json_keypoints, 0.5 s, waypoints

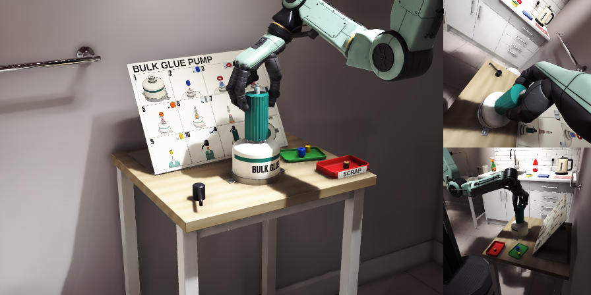R 550 112 196, -1 0 -100, 21 98 0, 53, tips 20 19 149, 31 91 150, 8 91 150, -14 51 67. Camera -647 963 607, 80 -50 -34, -53 -85 -1
{"arm": {"points": [551.1, 112.6, 316.4, 542.1, 76.5, 196.6, 557.6, 148.0, 196.3], "thumb": [19.5, 18.7, 148.7], "index": [31.1, 90.8, 149.9], "middle": [7.8, 91.0, 150.4], "ring": [-13.5, 51.3, 67.0]}}

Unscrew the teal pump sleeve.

{"arm": {"points": [548.8, 112.3, 316.6, 515.2, 88.6, 196.5, 583.3, 135.5, 196.7], "thumb": [19.5, 15.2, 148.7], "index": [31.1, 97.3, 149.9], "middle": [7.8, 96.8, 149.5], "ring": [-13.5, 49.3, 76.6]}}
